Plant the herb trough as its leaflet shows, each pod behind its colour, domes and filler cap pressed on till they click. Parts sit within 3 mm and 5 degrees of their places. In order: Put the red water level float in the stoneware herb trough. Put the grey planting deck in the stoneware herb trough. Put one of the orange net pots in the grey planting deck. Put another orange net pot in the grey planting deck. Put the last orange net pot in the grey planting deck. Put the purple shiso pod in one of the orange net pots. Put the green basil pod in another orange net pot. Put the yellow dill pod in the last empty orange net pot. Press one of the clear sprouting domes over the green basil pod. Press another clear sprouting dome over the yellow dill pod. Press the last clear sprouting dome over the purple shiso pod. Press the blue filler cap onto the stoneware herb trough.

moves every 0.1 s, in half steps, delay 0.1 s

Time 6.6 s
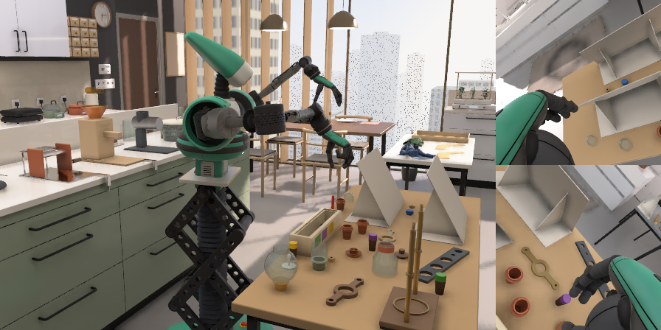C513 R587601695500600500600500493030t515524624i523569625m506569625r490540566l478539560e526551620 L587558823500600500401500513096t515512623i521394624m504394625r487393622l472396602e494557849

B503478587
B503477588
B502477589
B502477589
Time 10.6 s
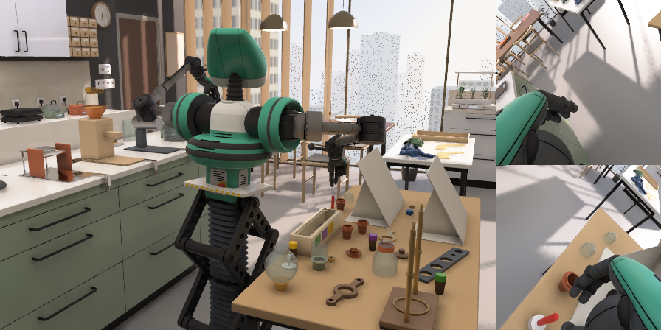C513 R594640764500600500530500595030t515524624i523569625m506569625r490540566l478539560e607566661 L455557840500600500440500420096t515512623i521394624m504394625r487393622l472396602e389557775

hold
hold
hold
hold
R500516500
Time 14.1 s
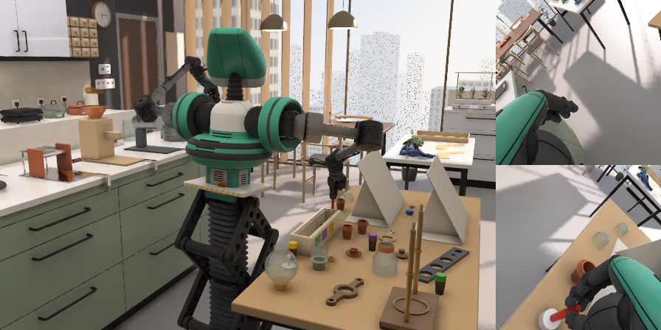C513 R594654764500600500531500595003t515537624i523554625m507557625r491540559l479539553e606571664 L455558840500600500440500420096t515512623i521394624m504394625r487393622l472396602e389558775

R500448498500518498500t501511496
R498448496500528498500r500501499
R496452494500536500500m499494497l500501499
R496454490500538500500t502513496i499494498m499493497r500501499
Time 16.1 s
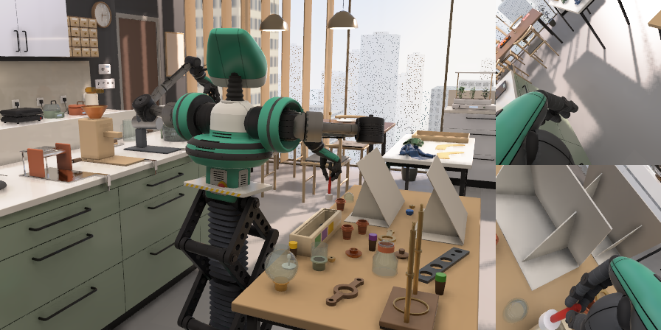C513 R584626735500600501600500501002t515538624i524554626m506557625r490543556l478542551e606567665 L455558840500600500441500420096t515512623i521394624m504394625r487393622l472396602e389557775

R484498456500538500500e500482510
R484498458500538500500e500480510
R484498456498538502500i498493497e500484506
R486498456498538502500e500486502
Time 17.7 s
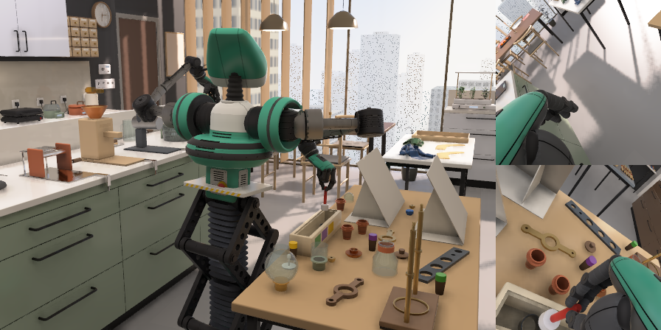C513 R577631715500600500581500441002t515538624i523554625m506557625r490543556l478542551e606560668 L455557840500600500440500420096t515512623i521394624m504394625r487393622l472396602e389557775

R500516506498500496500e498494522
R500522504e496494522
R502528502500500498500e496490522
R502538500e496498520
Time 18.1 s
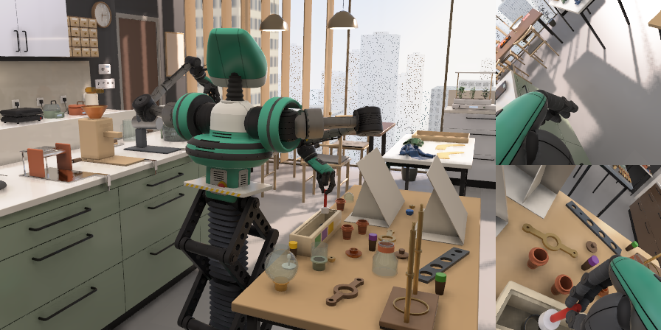C513 R578636716503600499581497441002t515538624i523554625m506557625r490543556l478542551e606559673 L455558840500600500441500420096t515512623i521394624m504394625r487393622l472396602e389557774

R500548500e496510520
R500554500 Le500502502
R500554500
R500548498
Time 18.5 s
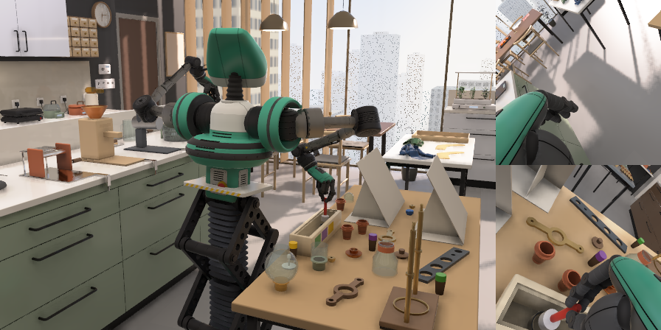C513 R578646716503600499581497441002t515538624i523554625m506557625r490543556l478542551e605562677 L455558840500600500440500420096t515512623i521394624m504394625r487393622l472396602e389557775

R498536498
R500522498
R500508500
hold
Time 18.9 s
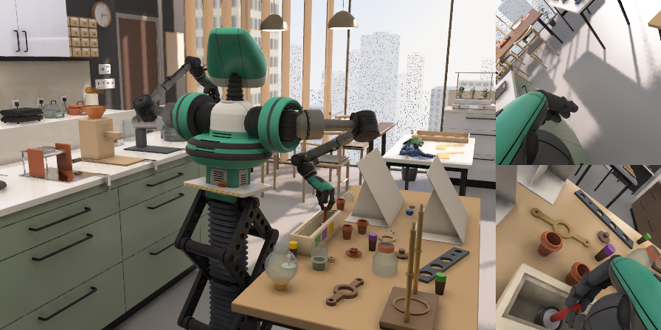C513 R578652716503600499581497441002t515538624i523554625m506557625r490543556l478542551e605565678 L455558840500600500440500420096t515512623i521394624m504394625r487393622l472396602e389557775

hold
R500500500
Rt500506498i499497499m500496498
Rt500499500i500499500m500499500
Ri500501500m500501500
Rt500499500i500502500m500502500
Rt500499500i500503500m500503500
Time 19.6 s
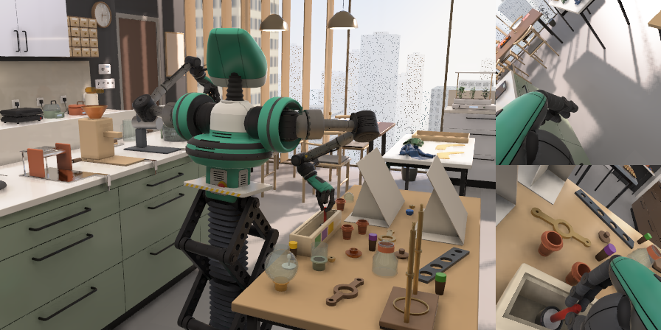C513 R578652716503600499581497441005t515536624i524555626m506558625r490543556l478542551e605565678 L455558840500600500440500420096t515512623i521394624m504394625r487393622l472396602e389557775

Rt500497500i500503500m500503500
Rt500491500i500511500m500509500r500500503l501498502
Rt500486500i500515500m500513500r500499504l501497503
Rt500483500i500518500m500517500r500498507l500498505
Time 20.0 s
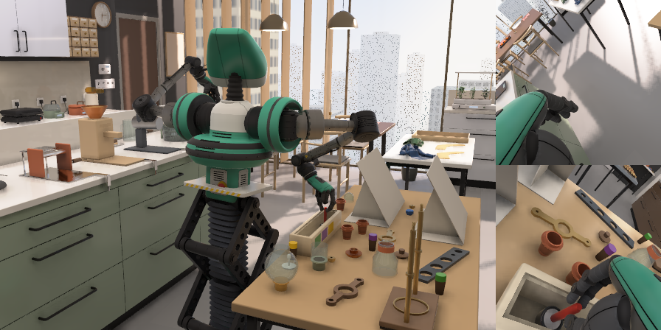C513 R578653716503600499581497441022t515529624i524565626m506566625r490542558l479540553e605565678 L455558840500600500440500420096t515512623i521394624m504394625r487393622l472396602e389557775

Rt500483500i500517500m500516500l500499504
Rm500510500r500500504
Rr500500502l501500502
Rr500500502
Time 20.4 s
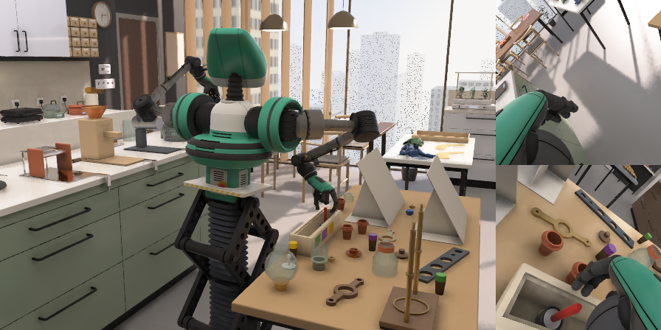C513 R578653716503600499581497441054t515512624i524581626m506582625r490541564l479539557e605565678 L455558840500600500440500420096t515512623i521394624m504394625r487393622l472396602e389557775

Rl500500502
Rr500500502l500500502
hold
R500498500
R500496500r500499500
R500480500
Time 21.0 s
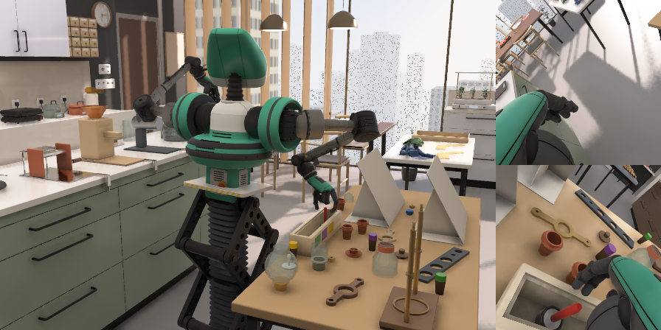C513 R578652716503600499581497441055t515512624i524582626m506582625r490541566l479539559e605565678 L455558840500600500440500420096t515512623i521394624m504394625r487393622l472396602e389557775

R500456500
R500430500500498500500
R500408500500494500500
R500396500500492502500e504444466
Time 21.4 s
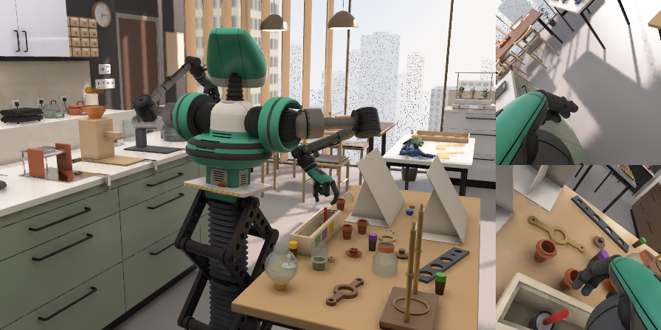C513 R578639716503600499582497443055t515512624i524582626m506582625r490540566l479539559e606559674 L455558840500600500440500420096t515512623i521394624m504394625r487393622l472396602e389557775

R502390498500492502500e496428468
R510390498498492502500e492420464
R522392498498492500500e492428450
R538398496500490500500e491454432
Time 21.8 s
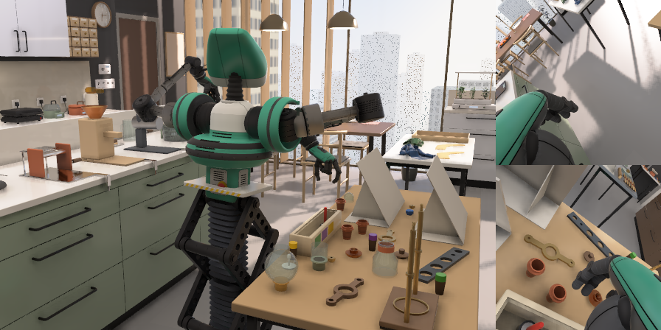C513 R580616716502600500585498448055t515512624i524582626m506582625r490540566l479539559e605544665 L455558840500600500440500420096t515512623i521394624m504394625r487393622l472396602e389557775

R554408491500490502500e493480418
R572424487498492502500
R590442485500492502500
R602460483500492500500
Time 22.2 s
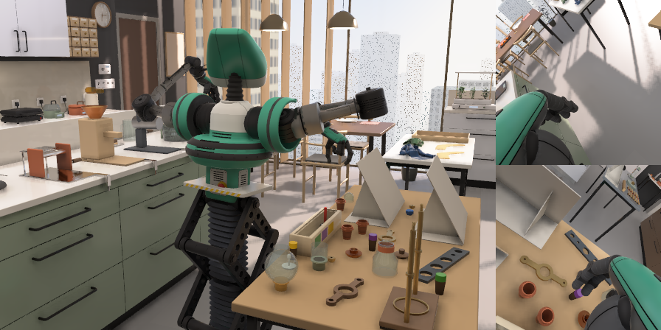C513 R596599713500600500589500454055t515512624i524582626m506582625r490540566l479539559e603543648 L455557840500600500441500420096t515512623i521394624m504394625r487393622l472396602e389557774

R608478483500492500500
R610490483500492500500
R610498483500492500500
R608500483500492498500
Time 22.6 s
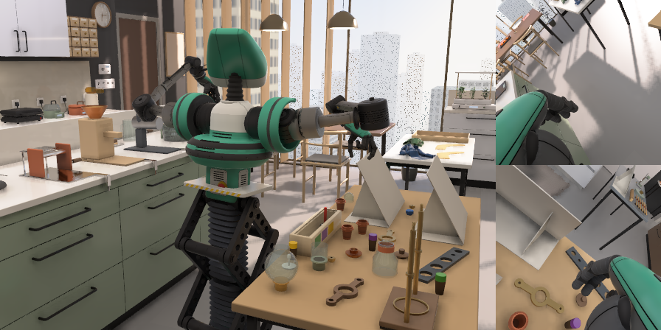C513 R616596710499600500591501459055t515512624i524582626m506582625r490540566l479539559e601551635 L455558840500600500441500420096t515512623i521394624m504394625r487393622l472396602e389557774

R604502483500492498500
R592502485500492498500
R574502489500494498500
R548502494502496498500
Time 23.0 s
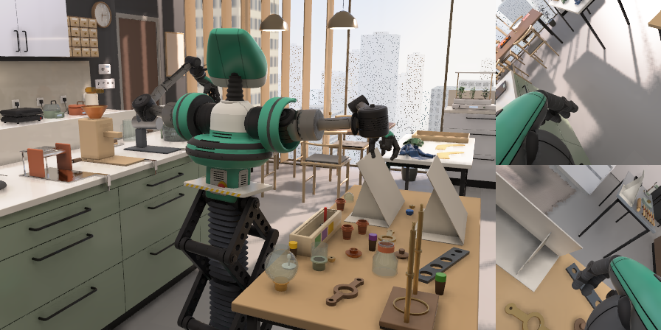C513 R635597707499600500593501464055t515512624i524582626m506582625r490540566l479539559e600554631 L455557840500600500440500420096t515512623i521394624m504394625r487393622l472396602e389557774

R522500498
R506500500
R500500500
hold
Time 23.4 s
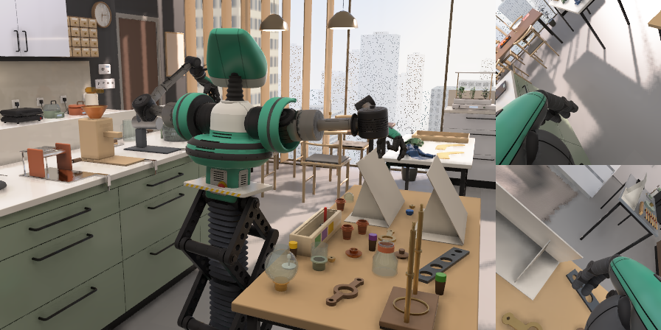C513 R638597707500600501594500465055t515512624i524582626m506582625r490540566l479539559e600555631 L455558840500600500440500420096t515512623i521394624m504394625r487393622l472396602e389557774

B498501501
B493502503
B486505506
B478508509
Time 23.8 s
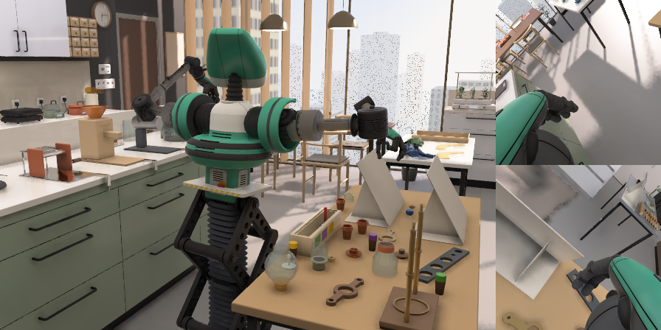C513 R636597707499600500594501465055t515512624i524582626m506582625r490540566l479539559e598555630 L452558839499600500441500419096t515512623i521394624m504394625r487393622l472396602e386557772

B471511512
B464513515
B457516517
B451517519
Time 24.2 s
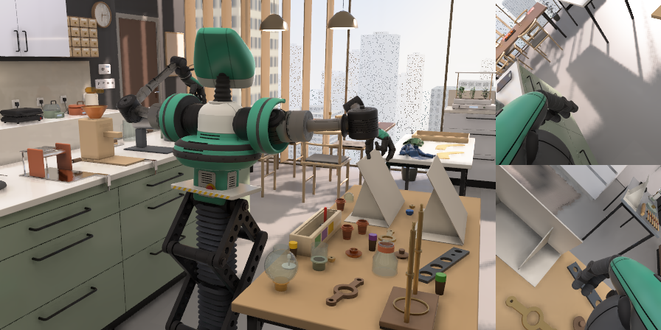C513 R622597704500600500595500469055t515512624i524582626m506582625r490540566l479539559e587555626 L433558828500600500445500417096t515512623i521394624m504394625r487393622l472396602e369557759

B447519521
B443520523
B439522525
B437522526
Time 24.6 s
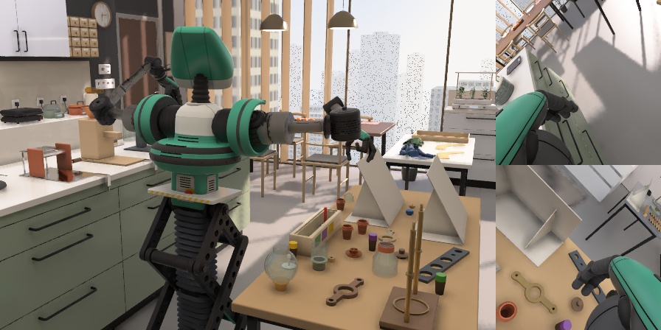C513 R600597699500600500597500476055t515512624i524582626m506582625r490540566l479539559e571555619 L404558810500600500450500413096t515512623i521394624m504394625r487393622l472396602e345557737

B436522526
B436522525
B437522525
B439522524
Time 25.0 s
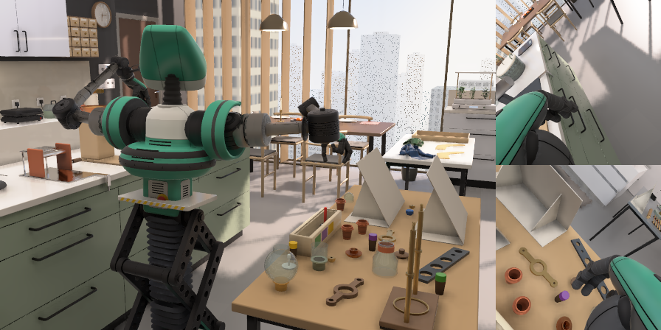C513 R576597691500600500598500483055t515512624i524582626m506582625r490540566l479539559e553555609 L372557787500600500457500410096t515512623i521394624m504394625r487393622l472396602e319557711

B442520523
B446519522
B450517520
B456516518
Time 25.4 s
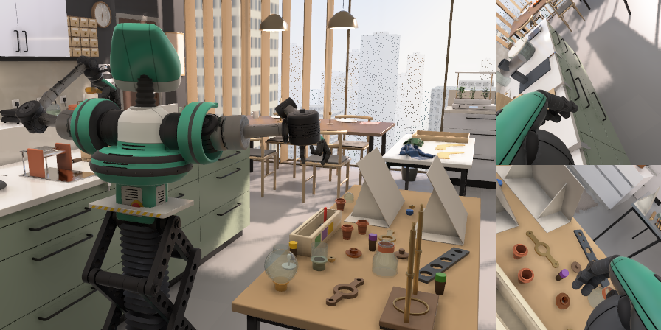C513 R556596682500600501599500489055t515512624i524582626m506582625r490540566l479539559e539555600 L346557766500600500462500407096t515512623i521394624m504394625r487393622l472396602e298557686

B462514515
B469512513
B476509509
B485505506
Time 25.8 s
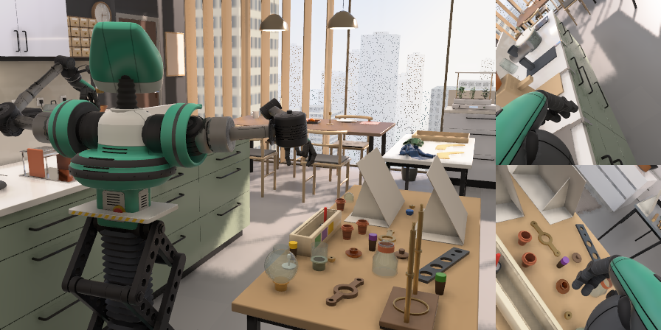C513 R544596677500600501600500493055t515512624i524582626m506582625r490540566l479539559e530555594 L331557752500600500466500406096t515512623i521394624m504394625r487393622l472396602e287557671

B492502503
B496500503
B492498504
B485495507
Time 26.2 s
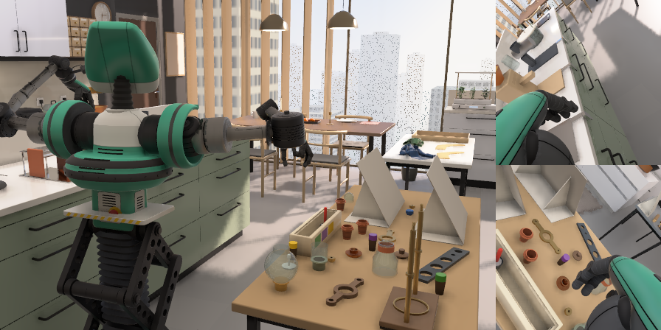C513 R543597677500600500600500494055t515512624i524582626m506582625r490540566l479539559e529555592 L329558750500600500467500406096t515512623i521394624m504394625r487393622l472396602e285557667

B477492510
B471489514
B464486518
R502500496500500500500 B457484521
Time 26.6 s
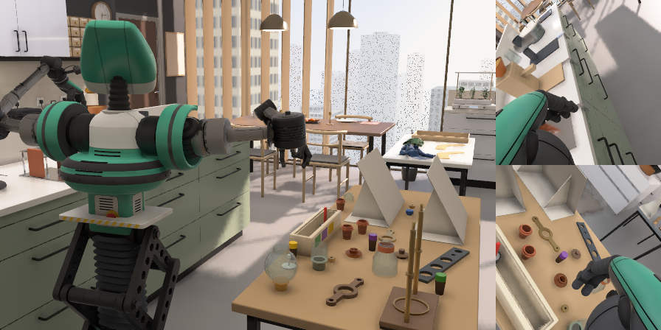C513 R540597669500600500600500498055t515512624i524582626m506582625r490540566l479539559e530555585 L324558734500600500471500404096t515512623i521394624m504394625r487393622l472396602e283557650

B452482523
B447480525
B443478528
B439477529
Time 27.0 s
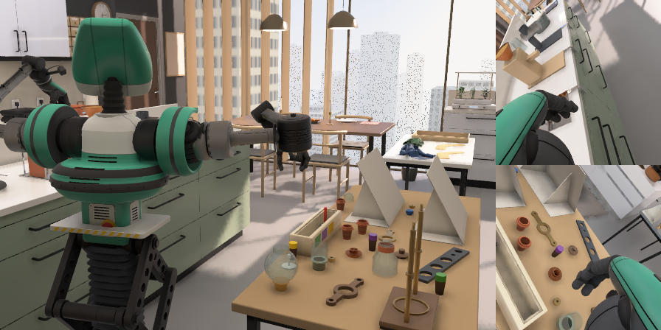C513 R537597656500600500600500505055t515512624i524582626m506582625r490540566l479539559e533555571 L316558706500600500477500403096t515512623i521394624m504394625r487393622l472396602e282557618

B436476531
B434475531
B434475532
B434475532
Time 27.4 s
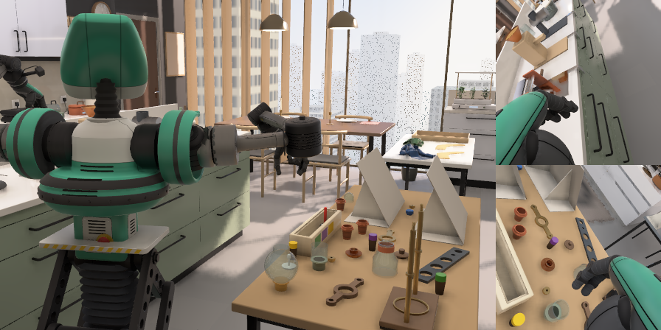C513 R534597639500600500599500514055t515512624i524582626m506582625r490540566l479539559e537555554 L310558668500600500486500401096t515512623i521394624m504394625r487393622l472396602e283557579

B435475532
B436476530
B439477529
B442478528
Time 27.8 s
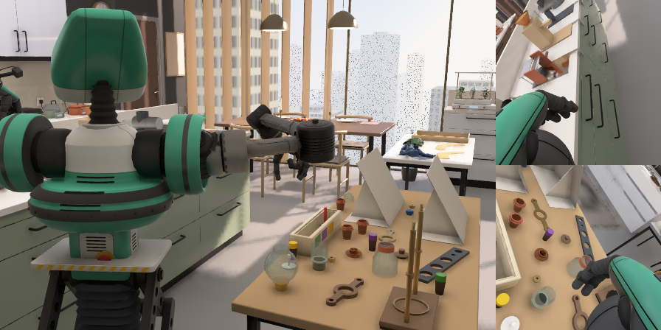C513 R533597622500600500597500523055t515512624i524582626m506582625r490540566l479539559e543555538 L307557632500600500495500400096t515512623i521394624m504394625r487393622l472396602e288557540

B447480526
B452482523
B458484520
B464486517
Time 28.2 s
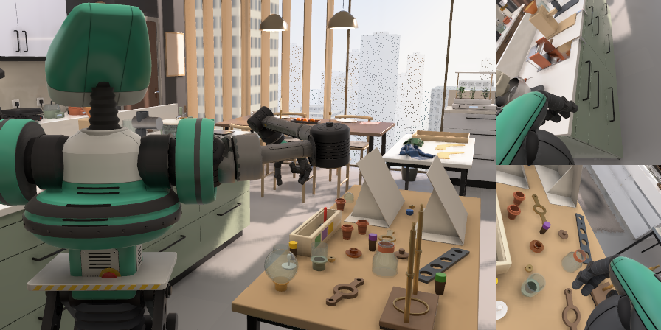C513 R533597609500600500596500529055t515512624i524582626m506582625r490540566l479539559e549555526 L307557603500600500502500400096t515512623i521394624m504394625r487393622l472396602e294557511

B470489514
B477492511
B484495508
hold
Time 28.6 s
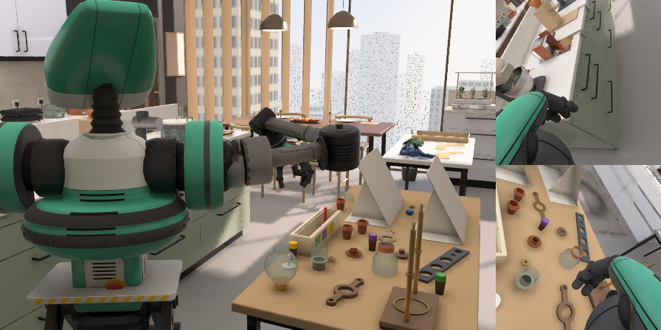C513 R533597602500600500595500533055t515512624i524582626m506582625r490540566l479539559e552555521 L308557588500600500506500400096t515512623i521394624m504394625r487393622l472396602e298557497

B497498501
B498495501
B496490503
B494485504
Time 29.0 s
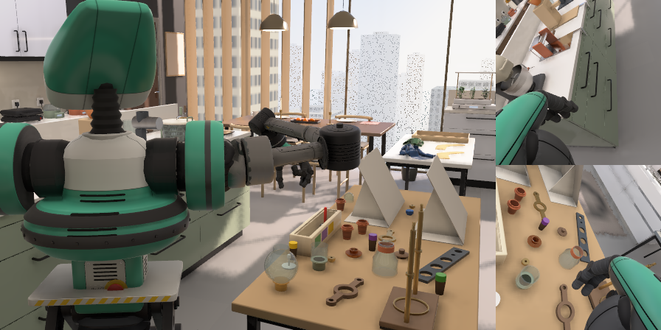C513 R534597603500600500594500533055t515512624i524582626m506582625r490540566l479539559e554555520 L308558588500600500506500400096t515512623i521394624m504394625r487393622l472396602e300557495

B491480505
B490475506
B488471507
B486467508
